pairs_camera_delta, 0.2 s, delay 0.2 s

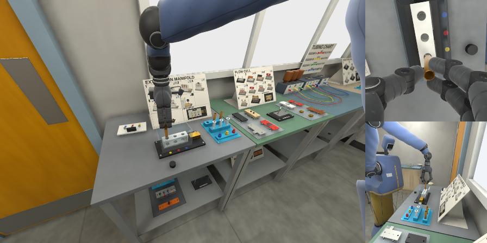R -79 6 562, 0 83 56, 18 55 -81, 3, tips 0 -14 177, 15 12 178, -15 12 178. Base. Head -1 34. Camera 1376, 0 -82 -57

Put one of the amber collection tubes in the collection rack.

position x=+0 y=+9 z=+6 grip=-2 thumb thumb_x=+0 thumb_y=+2 thumb_z=-1 index index_x=+0 index_y=-1 index_z=+0 middle middle_x=+0 middle_y=-2 middle_z=-1 | base forward=+0 left=+0 turn_left=+0.0 | head pan=+0.1 tilt=+0.0
